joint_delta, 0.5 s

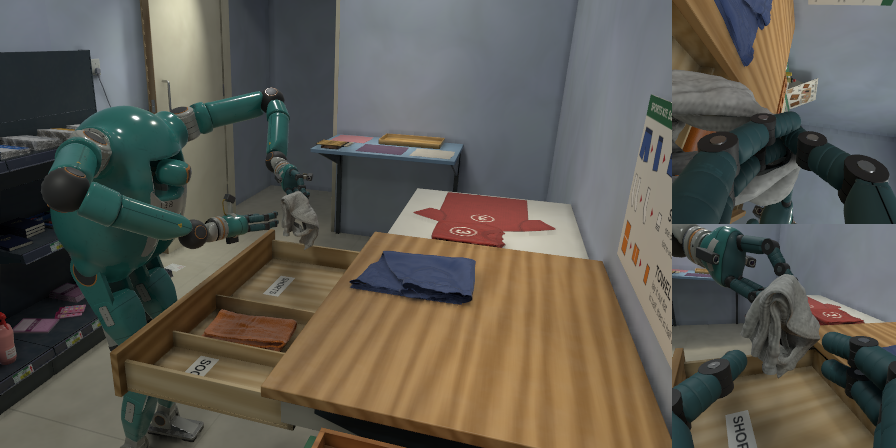R joints 75 79 -86 114 52 27 104, 492 -99 996, 40 92 -6, 91 -38 16, 55, tips 0 -37 145, 12 36 147, -12 36 147. L joints 109 68 -113 120 -42 -30 -40, 552 47 1029, 65 -73 -21, 14 -15 98, 0, tips 0 7 146, 12 4 145, -12 -3 147. Torso joints 459. Base. Camera 1070 -1405 1476, -26 91 -33, 96 28 3

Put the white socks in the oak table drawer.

R518379431320392716648494t500502500i500497501m500497500 L516508500506515510496500t500475485i500515491m500522488
